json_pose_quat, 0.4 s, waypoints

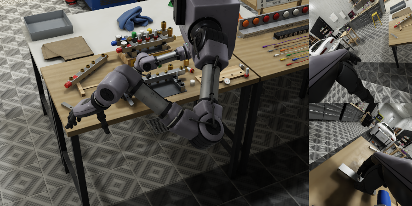R 308 -310 26, 4 1 -100, 95 31 4, 17, tips 15 28 124, 22 60 125, 5 59 125, -12 41 57, -28 40 51. L 480 400 458, 0 0 -100, -82 57 0, 96, tips 15 12 123, 26 -105 124, 5 -106 125, -16 -106 122, -40 -102 103. Base. Camera 429 1432 1335, -12 -78 -61, -99 16 -1
{"right": {"position": [0.308, -0.310, 0.026], "rotation": [0.012, 0.588, 0.809, 0.014], "gripper": 0.017, "thumb": [0.015, 0.028, 0.124], "index": [0.022, 0.060, 0.125], "middle": [0.005, 0.059, 0.125], "ring": [-0.012, 0.041, 0.057], "little": [-0.028, 0.040, 0.051]}, "left": {"position": [0.480, 0.400, 0.458], "rotation": [0.002, 0.462, -0.887, 0.001], "gripper": 0.096, "thumb": [0.015, 0.012, 0.123], "index": [0.026, -0.105, 0.124], "middle": [0.005, -0.106, 0.125], "ring": [-0.016, -0.106, 0.122], "little": [-0.040, -0.102, 0.103]}, "base": [0.000, 0.000, 0.000]}

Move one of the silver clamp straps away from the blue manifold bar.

{"right": {"position": [0.315, -0.308, 0.033], "gripper": 0.002, "thumb": [0.017, 0.045, 0.119], "index": [0.021, 0.051, 0.122], "middle": [0.005, 0.051, 0.122], "ring": [-0.012, 0.042, 0.056], "little": [-0.027, 0.040, 0.051]}}
